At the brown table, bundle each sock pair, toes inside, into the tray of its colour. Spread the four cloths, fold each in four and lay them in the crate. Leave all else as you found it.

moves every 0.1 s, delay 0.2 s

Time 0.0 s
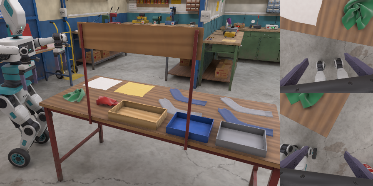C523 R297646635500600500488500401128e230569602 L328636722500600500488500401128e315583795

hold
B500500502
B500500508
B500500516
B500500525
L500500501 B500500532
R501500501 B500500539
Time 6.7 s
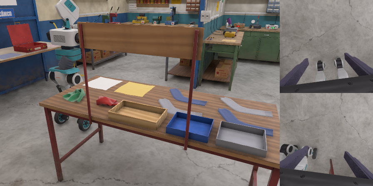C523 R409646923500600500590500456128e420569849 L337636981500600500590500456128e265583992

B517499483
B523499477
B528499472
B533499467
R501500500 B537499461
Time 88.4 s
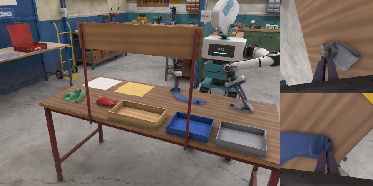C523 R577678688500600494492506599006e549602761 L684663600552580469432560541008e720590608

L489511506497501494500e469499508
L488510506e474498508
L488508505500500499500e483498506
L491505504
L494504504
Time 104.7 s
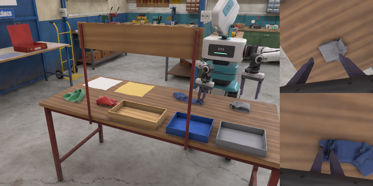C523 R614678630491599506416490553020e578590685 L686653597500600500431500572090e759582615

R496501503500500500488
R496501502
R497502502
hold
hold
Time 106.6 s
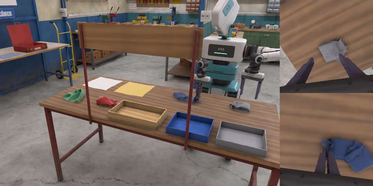C523 R609670633498600501415497553006e570587692 L686653597500600500431500572090e759582615

R490486505497499493500
R488487506496499493500
R488488507496499493500
R487490507496499493500
R487491507497499493500e486501524
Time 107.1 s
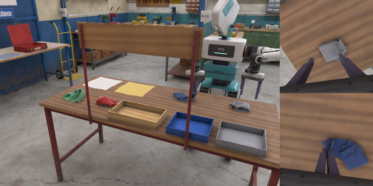C523 R603662636510599495415511551006e561586703 L686653597500600500431500572090e759582615

R486493507497499492500e487503524
R486495507496499491500e487506526
R485497508495499491500e487508529
R485497508495499491500
R485497507495499491500
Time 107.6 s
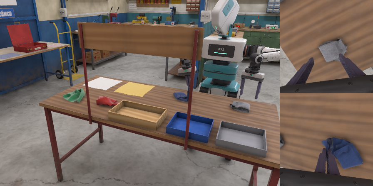C523 R595657640524596488417527548006e554587717 L686653597500600500431500572090e759582615

R485498508496499491500
R485500508496499491500
R485502507495499491500
R486505508495499492500
R486506508496499492500
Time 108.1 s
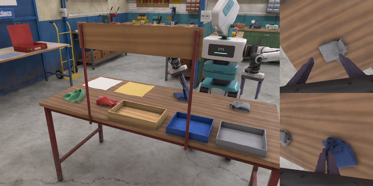C523 R587657644541589480422545543005e549593731 L686653597500600500431500572090e759582615

R486507507496499492500
R487508507496499492500
R488509506496499492500
R488511506496499493500
R489512506496500494500
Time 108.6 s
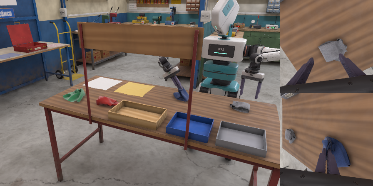C523 R579660649554580474429560537005e548599741 L686653597500600500431500572090e759582615

R489513506496500494500
R489513506497499494500
R489513506498499496500
R490512505
R492511505
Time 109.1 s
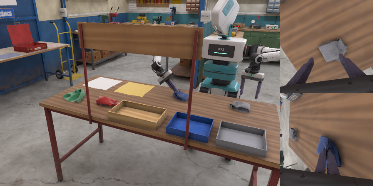C523 R573667652563571469436570532005e548604744 L686653597500600500431500572090e759582615

R494509504
R495506503
hold
R499501500
hold
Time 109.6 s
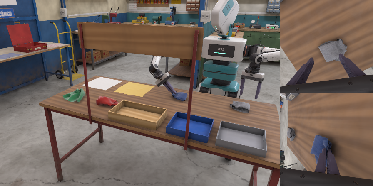C523 R569672654563571469437571531005e548606745 L686653597500600500431500572090e759582615

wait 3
R500500500500500499500
hold
hold
R501499501500501500500
R501499502500503500500
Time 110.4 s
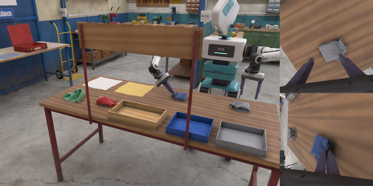C523 R569672654564571469437571532005e549607745 L686653597500600500431501572090e759582615

R501500503499505500500e499496512
R502500504499506500500
R502499504500506499500
R502500504500505499500
R502500502500504499500
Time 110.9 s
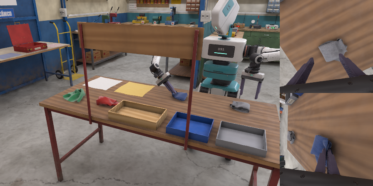C523 R570672656561571464439571536005e548605749 L686653597500600500431500572090e759582615

R501500501500503500500
hold
R500500501
hold
hold
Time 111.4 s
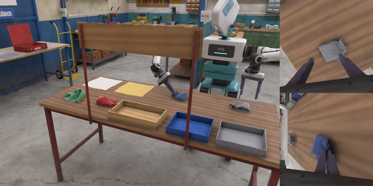C523 R571672657559571461442571540005e548605753 L686653597500600500431500572090e759582615

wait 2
R501499499500500500515
R502498498500500500518
R502497498
R502497498500500500521
R502497499
R502497499
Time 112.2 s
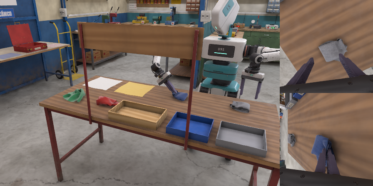C523 R571671656559571461441571539005e548604753 L686653597500600500431501572090e759582615

R497497502
R492496506
R487493508
R486491509500500500506
R490490506503501503500
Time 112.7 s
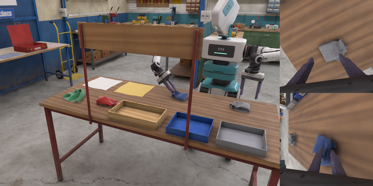C523 R570669657559571461441571540026e548604754 L686653597500600500431500572090e759582615

R495488503506502507515
R500487500508502510500
R502487498509501512509
R504486496509501512500e498487487
R505487495509502512510e498485484
